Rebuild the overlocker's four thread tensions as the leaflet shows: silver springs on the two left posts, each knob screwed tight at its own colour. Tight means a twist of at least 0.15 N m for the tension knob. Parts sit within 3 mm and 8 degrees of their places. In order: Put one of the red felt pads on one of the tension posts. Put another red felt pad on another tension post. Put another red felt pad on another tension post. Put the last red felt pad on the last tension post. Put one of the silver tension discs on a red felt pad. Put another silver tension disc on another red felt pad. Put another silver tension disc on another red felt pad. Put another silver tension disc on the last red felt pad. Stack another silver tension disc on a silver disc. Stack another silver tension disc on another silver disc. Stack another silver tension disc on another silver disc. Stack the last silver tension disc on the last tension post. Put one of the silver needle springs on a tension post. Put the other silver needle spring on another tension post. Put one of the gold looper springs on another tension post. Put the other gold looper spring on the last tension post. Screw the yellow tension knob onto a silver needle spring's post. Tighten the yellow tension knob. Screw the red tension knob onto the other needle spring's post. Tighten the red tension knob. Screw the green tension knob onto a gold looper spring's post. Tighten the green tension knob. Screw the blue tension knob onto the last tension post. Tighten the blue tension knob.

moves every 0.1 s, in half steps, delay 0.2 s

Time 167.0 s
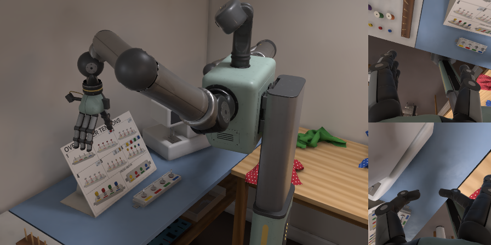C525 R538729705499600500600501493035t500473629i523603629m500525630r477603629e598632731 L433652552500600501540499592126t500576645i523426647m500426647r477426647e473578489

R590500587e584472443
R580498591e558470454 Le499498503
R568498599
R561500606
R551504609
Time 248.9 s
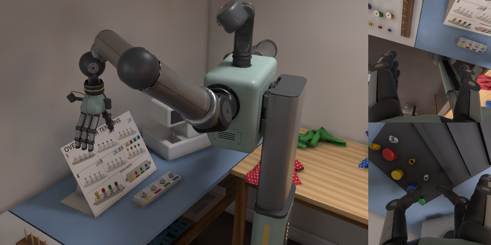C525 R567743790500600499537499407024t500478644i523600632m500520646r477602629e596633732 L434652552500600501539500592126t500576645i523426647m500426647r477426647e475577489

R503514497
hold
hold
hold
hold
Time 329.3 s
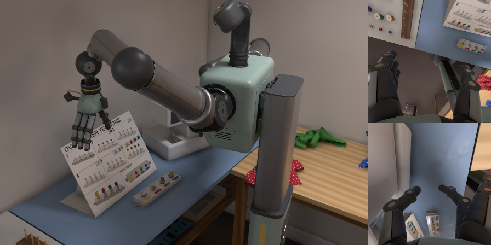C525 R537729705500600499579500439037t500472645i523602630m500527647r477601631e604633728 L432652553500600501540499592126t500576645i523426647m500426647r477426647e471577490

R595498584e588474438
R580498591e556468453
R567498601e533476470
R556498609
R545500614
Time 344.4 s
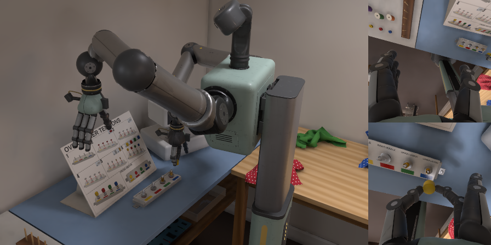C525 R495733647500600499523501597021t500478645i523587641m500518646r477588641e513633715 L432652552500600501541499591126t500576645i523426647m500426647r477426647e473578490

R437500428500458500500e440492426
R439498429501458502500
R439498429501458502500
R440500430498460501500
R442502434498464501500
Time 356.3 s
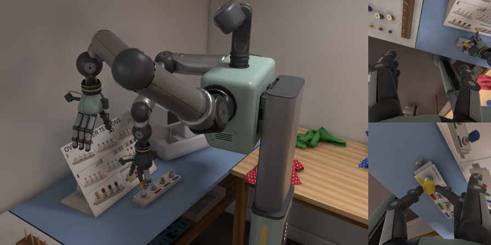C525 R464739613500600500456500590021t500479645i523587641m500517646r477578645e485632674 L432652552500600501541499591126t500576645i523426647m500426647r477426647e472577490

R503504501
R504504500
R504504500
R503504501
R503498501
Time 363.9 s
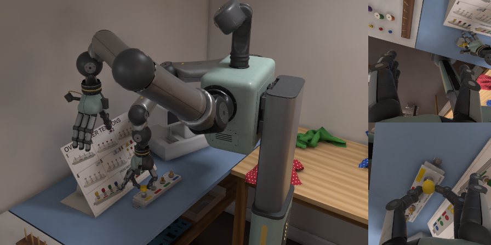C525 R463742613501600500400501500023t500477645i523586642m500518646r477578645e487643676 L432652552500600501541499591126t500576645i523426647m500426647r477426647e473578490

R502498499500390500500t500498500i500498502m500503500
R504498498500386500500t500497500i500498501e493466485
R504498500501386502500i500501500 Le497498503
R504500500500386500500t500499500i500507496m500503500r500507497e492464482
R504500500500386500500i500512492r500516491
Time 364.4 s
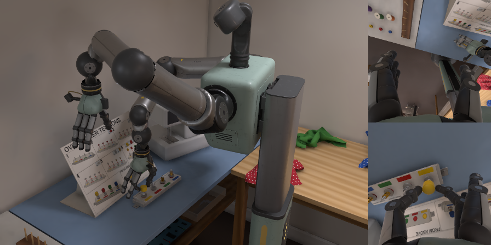C525 R463742612500600500432500427028t500475645i523585643m500520646r477578645e486636673 L432652552500600501541499591126t500576645i523426647m500426647r477426647e472577490

R500494500501388502500t500501500r500516491
R503498501500388500500i500505496r500515490e495464480
R503498501500388500500i500505496m500501500r500511492
R503498501500386500500i500505495r500508494
R503498501500388500500i500506495
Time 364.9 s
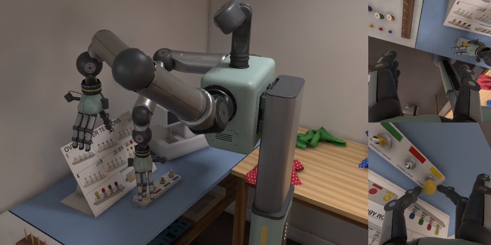C525 R463742612500600500532500405031t500474645i523596635m500523646r477594636e484626668 L432652552500600501541499591126t500576645i523426647m500426647r477426647e473577490

R503500501501388502500r500502498e499484487
R503498501501388502500e499502498
R503498501500388500500e499506498
R503500501500388500500i500501499r500503498e499502498
R503500501500386500500i500501499e500500500
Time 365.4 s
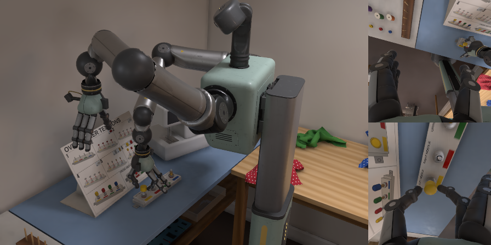C525 R463742612500600500599500484032t500474645i523601630m500524647r477601631e484620665 L432652552500600501541499591126t500576645i523426647m500426647r477426647e472577490

R503498501501386502500r500502498e500504500
R503498501501386502500e500500500
R503498501500388500500e499506498
R503498501500386500500e500508504
R503498501500388500500e499498494
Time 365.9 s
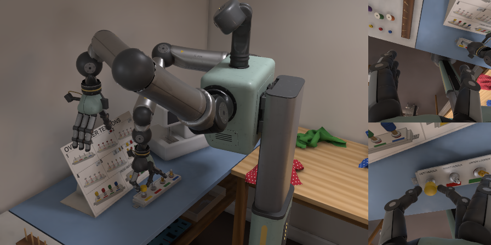C525 R463742612500600500562500579032t500474645i523601630m500524647r477603629e484620665 L432652552500600501541499591126t500576645i523426647m500426647r477426647e473577490

R503498501501386502500e499496494
R503498501501386502500e499506498
R503498501500386500500e499500498
R503500501500396500500
R503498501500434500500
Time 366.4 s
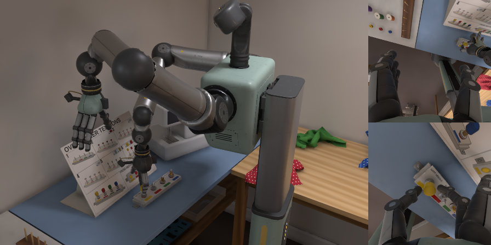C525 R463742612500600500460500592032t500474645i523601630m500524647r477603629e484620665 L432652552500600501541499591126t500576645i523426647m500426647r477426647e473577490

R503498501500476500500
hold
hold
Rt500502500m500498500
Rt500505500m500495500
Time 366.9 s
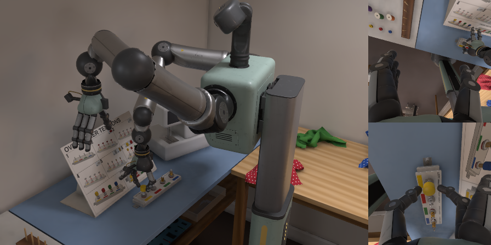C525 R463742612501600500420500560032t500474645i523601630m500524647r477603629e483618662 L432652552500600501541499591126t500576645i523426647m500426647r477426647e472577490

hold
Rt500505500m500495500
Rt500499500m500495500
Rm500498500
Rt500506498i500500499m500493497r500498502
Rt500512496i500498502m500487495r500494505
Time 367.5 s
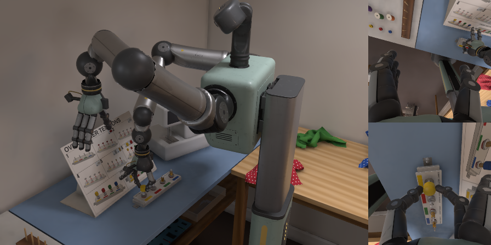C525 R463742612501600500421500561024t500477645i523601630m500519647r477603629e483618662 L432652552500600501541499591126t500576645i523426647m500426647r477426647e472577490

R503498501500508500500i500494505
R503498501500550500500i500493505r500494505
R501498502500592500500t500510497i500493505r500494505
R502498504500612500500i500494504m500486495r500494505
R503498503500614500500t500511496i500493504m500485494r500493505
R503498503501616502500t500513496i500493504m500483493
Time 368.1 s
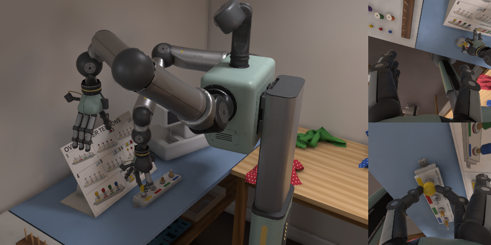C525 R463742612501600500447500585021t500479645i523593637m500518646r477596635e484621665 L432652552500600501541499591126t500576645i523426647m500426647r477426647e472577490

R503498503501614502500i500493504m500482493
R503498503500616500500i500493504r500496502
R503498503498616501500i500494503r500496502
R503498501500614500500r500495503
R503498501500616500500i500497501r500495503e505532506
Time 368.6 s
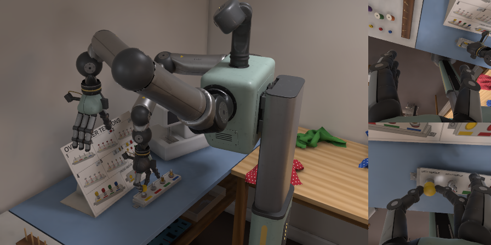C525 R464742613500600500552500586021t500479645i523584643m500518646r477588640e485632672 L432652552500600501541499591126t500576645i523426647m500426647r477426647e472577490

R504498500500616500500
R504498500500614500500
R504498500500616500500e502506504
R504498498498616501500
R502498499500616500500e498498496
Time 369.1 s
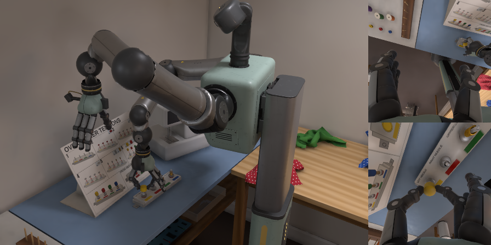C525 R464742613500600500598500482020t500480645i523578645m500518646r477582644e487641676 L432652552500600501541499591126t500576645i523426647m500426647r477426647e472577490

R502498499500616500500e498492495
R502498499500616500500e498494495
R502498499498614501500e501500502
R500498500498614501500e499500498
R500498500498618501500e498496495
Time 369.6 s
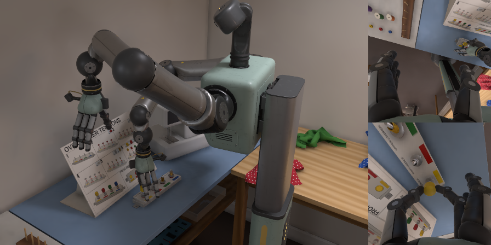C525 R464742612500600501539501408020t500480645i523578645m500518646r477582644e487641675 L432652552500600501541499591126t500576645i523426647m500426647r477426647e473577490

R500498500500616500500e499496498
R500498500500614500500e499498498
R498498501500616500500e500502500
R498498501500616500500e500500500
R499498503498616501500e501500502
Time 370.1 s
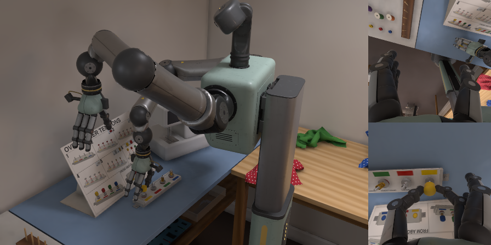C525 R464743612500600500436500423020t500480645i523578645m500518646r477582644e486641674 L432652552500600501541499591126t500576645i523426647m500426647r477426647e473577490

R499498503498608501500
R499498503500568500500
hold
hold
hold
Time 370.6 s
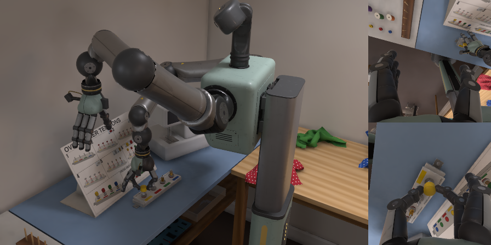C525 R464743612501600500400501507020t500480645i523578645m500518646r477582644e487643675 L432652552500600501541499591126t500576645i523426647m500426647r477426647e473577490

Rt500506498m500490497
R502498504501494502500t500499500m500499500
R502498504501484502500m500501500
R502498504500470500500
R503498501500436500500t500500499m500501500
R503498501500404500500t500499500m500501500e492472488
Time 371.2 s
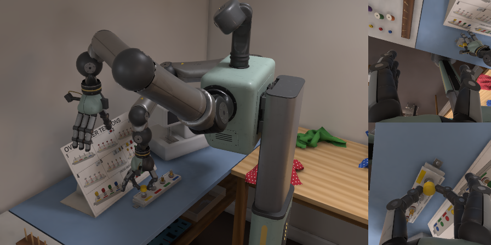C525 R464742612500600500400500500024t500477645i523578645m500519647r477582644e487643675 L432652552500600501541499591126t500576645i523426647m500426647r477426647e473577490

R503500501500390500500t500497500m500504500
R504498500500386500500t500496500e492462488
R505498502500386500500
R503498503500388500500t500499500i500512494m500502500r500510494
R503498501500388500500i500514492r500515490e494464481
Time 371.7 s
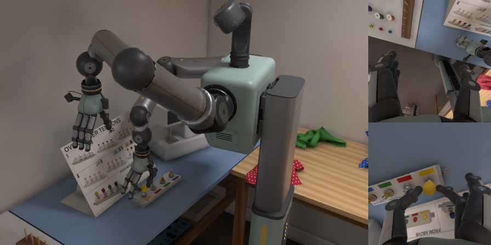C525 R464743612500600500432500426029t500475645i523578645m500522647r477582644e485636673 L432653552500600501541499591126t500576645i523426647m500426647r477426647e473577490

R503498501501388502500t500501500i500514492r500515490
R503498501501388502500i500513491r500510492e495464480
R502500499500386500500i500511492r500508494
R503498501500388500500e497462473
R503498501500388500500i500504496r500503498e498472481
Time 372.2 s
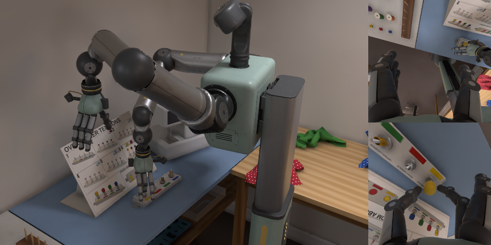C525 R464743612499600500533501405032t500474645i523595636m500524647r477598633e484626668 L432652552500600501541499591126t500576645i523426647m500426647r477426647e472577490

R503498501500388500500r500504496e499492494
R503498501500388500500i500502498e500500500
R503498501500388500500i500504496e500508504
R503500501500388500500i500504496
R503498501501388502500e499496494
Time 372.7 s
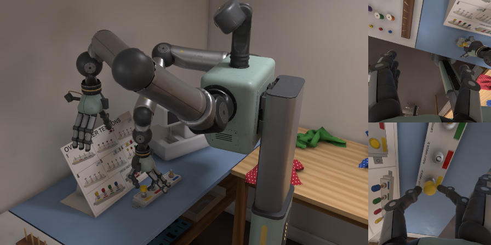C525 R464742612500600500599500484032t500474645i523599632m500524647r477601630e484620665 L432652552500600501541499591126t500576645i523426647m500426647r477426647e472577490

R502498499501388502500i500504496e500504500
R503498501500386500500i500504496e500504500
R503498501500386500500e500504504
R503498501500386500500e500508504
R503500501500386500500e499506498
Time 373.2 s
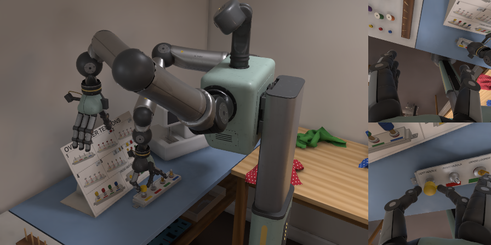C525 R464742612500600500562500578032t500474645i523600632m500524647r477602629e484620664 L432652552500600501541499591126t500576645i523426647m500426647r477426647e473578490

R503500501501386502500e499502498
R503498501501388502500e499504498
R503498501500388500500
R501498502500394500500
R503498501500434500500e500488489
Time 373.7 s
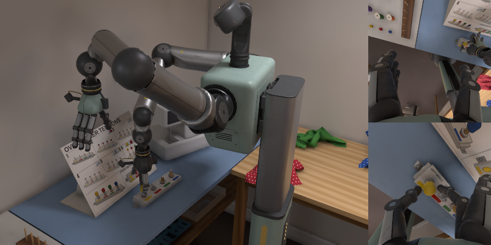C525 R464743612500600500460500592032t500474645i523600632m500524647r477602629e484621665 L432652552500600501541499591126t500576645i523426647m500426647r477426647e472577490

hold
hold
hold
Rt500502500i500503497m500498500
Rt500506500m500495500
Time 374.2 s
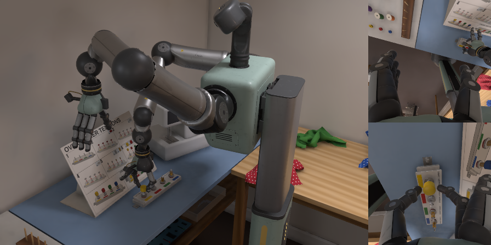C525 R464743613501600500421500561032t500474645i523600632m500524647r477602629e483618663 L432652552500600501541499591126t500576645i523426647m500426647r477426647e472577490

Rm500495500
Rt500505500m500494500
Rt500500499m500494500
Rt500503499m500496499
Rt500508497i500502498m500490496r500497503
Rt500513496i500498501m500483493r500495504
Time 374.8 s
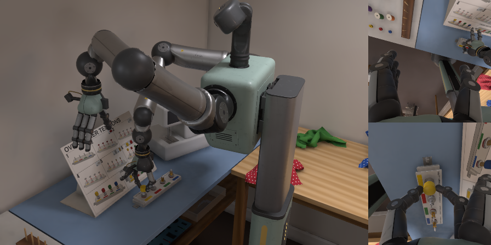C525 R464743613501600500421500561023t500478645i523599632m500518647r477602629e483618663 L432652552500600501541499591126t500576645i523426647m500426647r477426647e472577490

R502498499500508500500t500515495i500495504m500481492r500494505
R502498499500548500500i500495504r500494505
R503496501498592501500i500496503r500494505
R503496501498610501500m500481492r500493505
R502498499500614500500i500498501r500493505
R502496499500616500500i500498501r500493504
